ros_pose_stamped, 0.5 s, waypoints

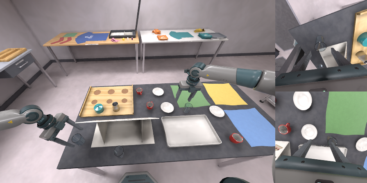R 610 -372 147, 0 0 -100, -7 -100 0, 82. L 395 344 105, -7 -37 -93, 99 -17 0, 89. Base. Camera 152 -20 731, 69 -3 -72, -5 -100 -1
right_pose: {position: {x: 0.6098, y: -0.3723, z: 0.1472}, orientation: {x: -0.999, y: 0.037, z: -0.002, w: 0.002}}
right_gripper: {position: 0.0825}
left_pose: {position: {x: 0.3954, y: 0.3441, z: 0.1053}, orientation: {x: 0.751, y: 0.632, z: -0.147, w: 0.123}}
left_gripper: {position: 0.0885}
base: {forward: 0.0000, left: 0.0000, turn_left: 0.000}

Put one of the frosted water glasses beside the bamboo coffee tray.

right_pose: {position: {x: 0.5985, y: -0.4390, z: 0.1127}, orientation: {x: -0.996, y: 0.085, z: -0.002, w: -0.002}}
left_pose: {position: {x: 0.3958, y: 0.3444, z: 0.1052}, orientation: {x: 0.751, y: 0.632, z: -0.147, w: 0.123}}
base: {forward: 0.0002, left: 0.0001, turn_left: 0.000}
